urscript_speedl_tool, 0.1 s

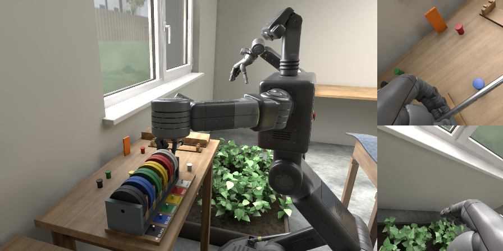R 299 229 1480, 0 100 0, -62 0 78, 96, tips 15 -12 123, 21 106 124, 4 106 125, -13 107 122, -28 104 102. L -69 441 920, 22 97 -5, 92 -23 -31, 5, tips 16 -37 124, 24 -57 125, 5 -56 125, -10 -42 57, -21 -39 54. Base. Camera 534, 0 33 94, 100 -1 0

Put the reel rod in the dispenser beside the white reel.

speedl(in_tool([0.000, 0.000, 0.000, 0.00, 0.00, 0.00]), a=5) # right
rq_move(0) # right
set_thumb([0.000, 0.000, 0.000]) # right
set_index([0.000, 0.000, 0.000]) # right
set_middle([0.000, 0.000, 0.000]) # right
set_ring([0.000, 0.000, 0.000]) # right
set_little([0.000, 0.000, 0.000]) # right
speedl(in_tool([0.000, 0.000, 0.000, 0.00, 0.00, 0.00]), a=5) # left
rq_move(255) # left
set_thumb([0.000, 0.000, 0.000]) # left
set_index([0.000, 0.000, 0.000]) # left
set_middle([0.000, 0.000, 0.000]) # left
set_ring([0.000, 0.000, 0.000]) # left
set_little([0.000, 0.000, 0.000]) # left
set_base([0.000, 0.000, 0.00])
